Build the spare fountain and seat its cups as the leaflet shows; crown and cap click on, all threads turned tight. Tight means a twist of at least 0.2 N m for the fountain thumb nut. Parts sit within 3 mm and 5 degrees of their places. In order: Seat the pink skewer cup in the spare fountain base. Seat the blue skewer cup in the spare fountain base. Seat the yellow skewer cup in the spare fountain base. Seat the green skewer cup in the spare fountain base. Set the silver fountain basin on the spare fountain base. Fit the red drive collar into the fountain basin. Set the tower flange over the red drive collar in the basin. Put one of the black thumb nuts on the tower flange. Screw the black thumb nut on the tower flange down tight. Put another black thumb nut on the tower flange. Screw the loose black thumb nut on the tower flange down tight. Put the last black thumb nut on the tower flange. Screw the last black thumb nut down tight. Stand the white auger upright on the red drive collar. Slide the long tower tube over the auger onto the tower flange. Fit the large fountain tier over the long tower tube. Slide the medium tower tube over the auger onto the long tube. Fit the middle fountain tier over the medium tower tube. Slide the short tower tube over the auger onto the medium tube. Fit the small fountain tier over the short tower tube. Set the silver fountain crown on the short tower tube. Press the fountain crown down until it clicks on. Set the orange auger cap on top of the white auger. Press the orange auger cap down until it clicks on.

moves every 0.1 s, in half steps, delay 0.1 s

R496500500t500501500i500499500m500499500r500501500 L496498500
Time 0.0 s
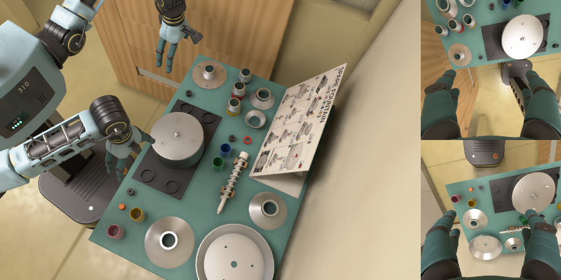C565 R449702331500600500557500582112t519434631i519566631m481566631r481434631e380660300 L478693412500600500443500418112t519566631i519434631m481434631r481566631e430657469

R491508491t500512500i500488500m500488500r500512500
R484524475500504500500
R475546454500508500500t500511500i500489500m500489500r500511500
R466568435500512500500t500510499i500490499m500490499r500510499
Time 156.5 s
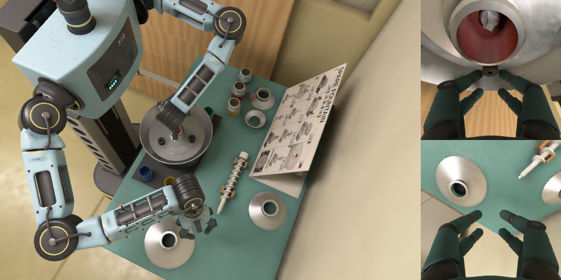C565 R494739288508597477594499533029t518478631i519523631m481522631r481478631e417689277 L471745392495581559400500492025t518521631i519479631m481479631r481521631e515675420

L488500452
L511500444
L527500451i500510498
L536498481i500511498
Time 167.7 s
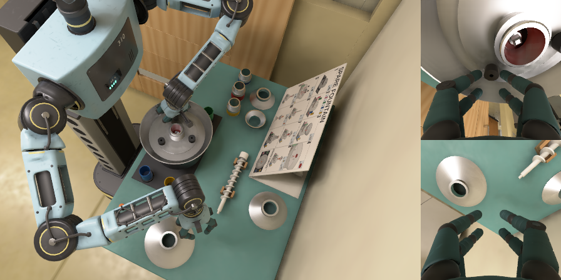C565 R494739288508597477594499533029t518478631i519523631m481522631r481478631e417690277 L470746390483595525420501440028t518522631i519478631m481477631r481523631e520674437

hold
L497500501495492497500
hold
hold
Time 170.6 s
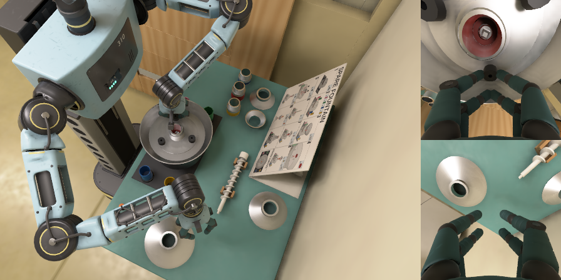C565 R494739288508597477594499533029t518478631i519523631m481522631r481478631e417690277 L473746390501597525400500505017t520515629i519482630m481495626r481504626e520670432

hold
hold
L501500503498504499500t498469482i501547464
Li501547463
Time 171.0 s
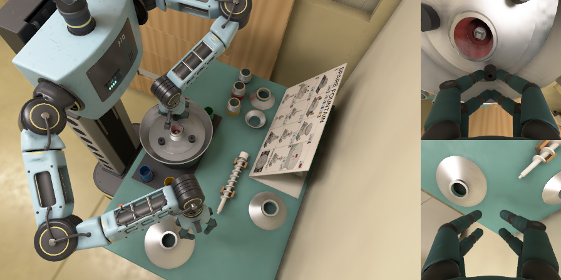C565 R494739288508597477594499533029t518478631i519523631m481522631r481478631e417690276 L473746390504597525401500515017t520515629i519482630m481495626r481505626e520669431

hold
Li501546463
L501498503500506500500i501546463m500532473
L503498504500514500500i501546463
L503498502500520500500i502546463
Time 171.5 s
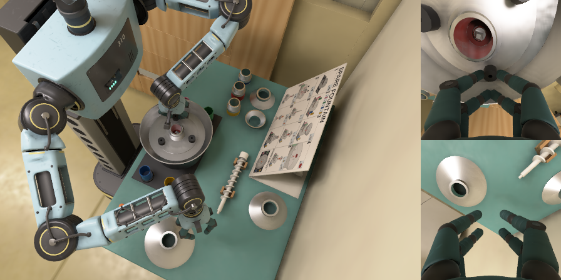C565 R494739288508597477594499533029t518478631i519523631m481522631r481478631e417690276 L473746390504597524401500516017t520515629i519482630m481495626r481505626e520669431

L503498502500524500500i502546463
L503498502500522500500i502546463
Li502546463
Li502546463
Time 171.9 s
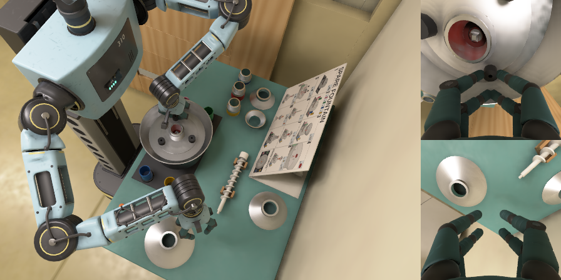C565 R494739288508597477594499533029t518478631i519523631m481522631r481478631e417690276 L473746390506597524403500526017t520515629i519483630m481495626r481505626e519669430

Li502546463
Li502546463
Li502546463
Lt499476488i502539475m500526481r500474481
Lt500491497i501515494m500510495r500490495
Lt500501500i500499500m500499500r500501500
Lt500503500i500497500m500497500r500503500
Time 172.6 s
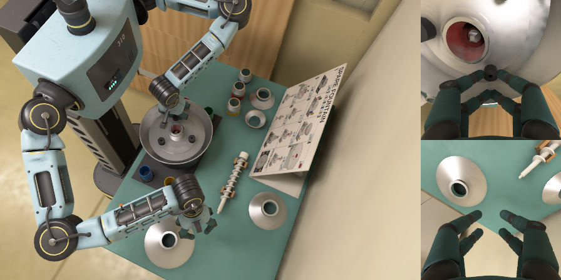C565 R494739288508597477594499533029t518478631i519523631m481522631r481478631e417690276 L474746390507597524404500529018t520517630i519482631m481495627r481505627e519669430

Lt499503500i500496500m500496500r500504500
hold
Li500499500
hold
hold
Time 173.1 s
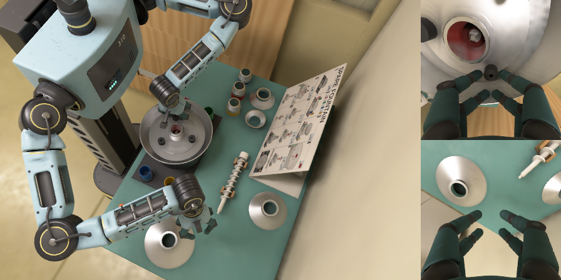C565 R494739288508597477594499533029t518478631i519523631m481522631r481478631e417690276 L474746390507597524404500530025t519520630i519478631m481490627r481510627e519668430

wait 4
R507502513501492503500t500492500i500507500m500508500r500492500 L501478503
R514506524502482505500 L510454503498498499500
R523510536501470510500 L539438504498492499500m500495501r500505501
R528512543502462513500 L574434507499484497500t500501501m500492503r500508503
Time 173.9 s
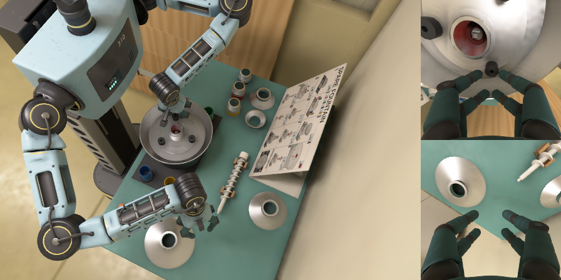C565 R495740290508597479592501538041t518471631i519528631m481528631r481472631e418690277 L475742390507597523404500529025t519520630i519478631m481490627r481510627e520667431

R530512544501456514500e546502517 L606448511498478495500t500502501i500499500m500490503r500510503
R529510542503452515500 L624464512498474495500m500492503r500508503
R524510539504452514500 L634478511498472492500m500494502r500506502
R523510536504452514500 L637488510498472492500
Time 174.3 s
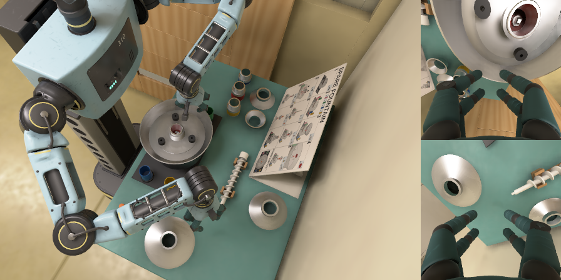C565 R500742297505598481580508560044t518470631i519529631m481530631r481470631e425691280 L492734391506597523402502517028t519522631i519478631m481481630r481519630e521661443

R522510535505452512500 L637494510498472492500r500503501
R523510533505452512500 L637498510498472492500t499501500
R523510536505452512500 L638502511499472490500m500499500
R523510536505452512500 L638508511499472490500
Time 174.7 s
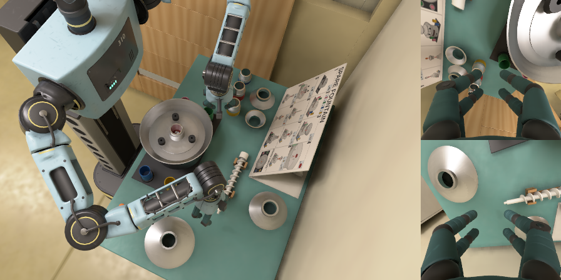C565 R504744303502599485560511579044t518470631i519529631m481530631r481470631e431691282 L514733393506597523400506501028t519522631i519478631m481478631r481522631e521660453

R522512535507452513500 L634516511499474490500
R523510533508452511500 L627522512499476493500
R523512533508452511500 L599528507499482493500
R522512535509450509500 L568530506498488495500
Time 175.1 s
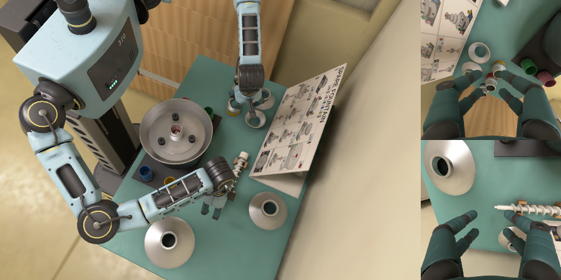C565 R508746308498599489535511593044t518470631i519529631m481530631r481470631e437692286 L536735394506597523401509486029t518523631i519478631m481478631r481522631e521661455

R522512535507450508500 L535524503
R522510535508452507500
R522510535509452508500
R522512535509452508500
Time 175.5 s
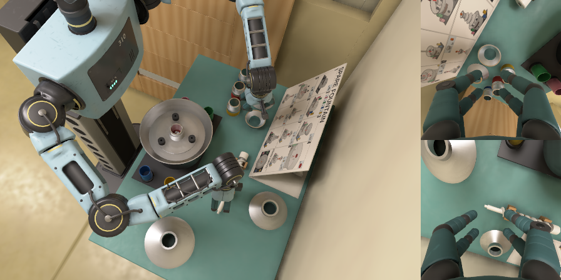C565 R512748314496600492507508599044t518470631i519530631m481530631r481470631e442692289 L543739395507597523402511482029t518523631i519478631m481478631r481522631e521663454

R523514533509452508500
R523514533509452508500
R523514533509452508500
R520512534510450506500
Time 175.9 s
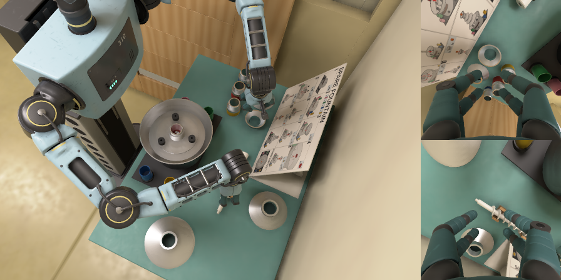C565 R516751320492600496480502598044t518470631i519530631m481530631r481470631e447692294 L543739395507597523402511482029t518523631i519478631m481478631r481522631e521664453

R520514534510450506500
R520514534511452504500
R521514532511452504500
R520516534511452504500
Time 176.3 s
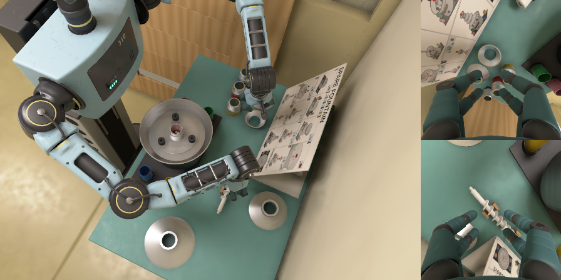C565 R520753325489599500453495588044t518470631i519530631m481530631r481470631e452692300 L543739395507597523402511482029t518523631i519478631m481478631r481522631e521664453

R520516534511452504500
R520518534512452502500
R518518533512452502500
R518520533513452501500
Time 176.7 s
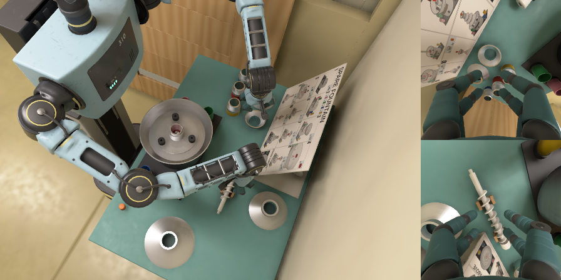C565 R523756331486599503431488572044t518470631i519530631m481530631r481470631e457692306 L543739395507597523402511482029t518523631i519478631m481478631r481522631e521664453

R519526536513452501500
R519534536513454501500
R513538530511464501500
R504538521507476499500
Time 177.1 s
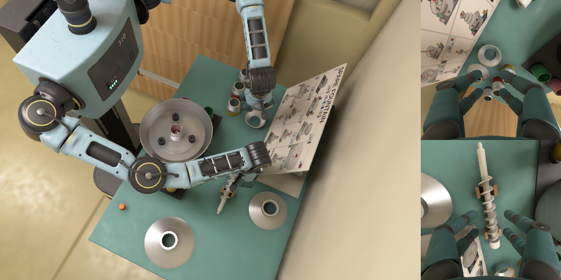C565 R527761337483598507415482550044t518470631i519530631m481530631r481470631e462692315 L543739395507597523402511482029t518523631i519478631m481478631r481522631e521664454

R498530512503486499500
R497520505501492498500 L498498499
hold
hold
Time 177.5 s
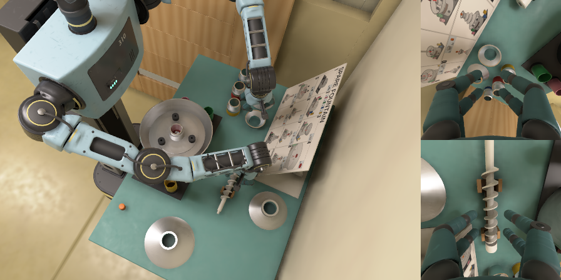C565 R527766339482598508411481542044t518470631i519530631m481530631r481470631e463693321 L543739395507597523402511482029t518523631i519478631m481478631r481522631e521664454

R496500500
hold
hold
hold
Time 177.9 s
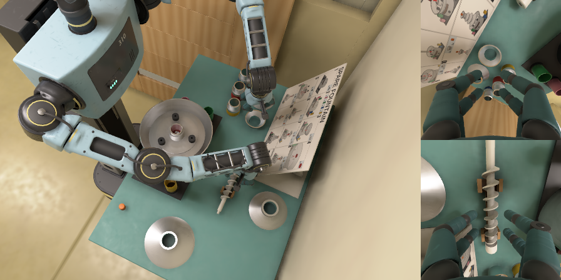C565 R527766339483598508411481541044t518470631i519530631m481530631r481470631e463693321 L543739395507597523402511482029t518523631i519478631m481478631r481522631e521664453

hold
hold
R495498497 L497498498
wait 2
L497498498
R496498500
